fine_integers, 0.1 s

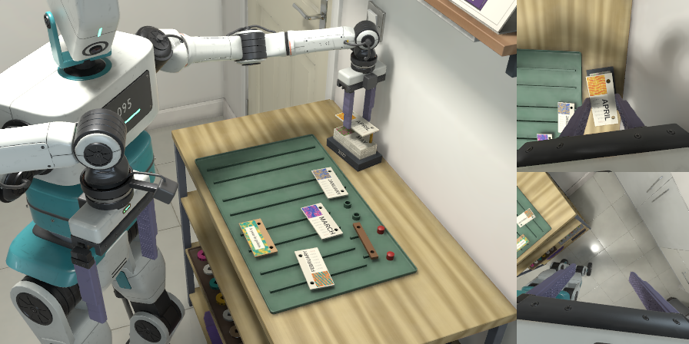R 372 -347 405, 0 0 -100, 0 -100 0, 128. L 444 649 118, 0 0 -100, 56 83 0, 57. Base. Camera 837 -897 1149, -32 72 -61, 91 41 0
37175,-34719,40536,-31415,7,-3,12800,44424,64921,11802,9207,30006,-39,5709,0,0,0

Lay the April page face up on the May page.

37166,-34721,40539,-31415,8,-2,12800,44515,64961,11402,9203,30005,-25,5209,5,-2,-3
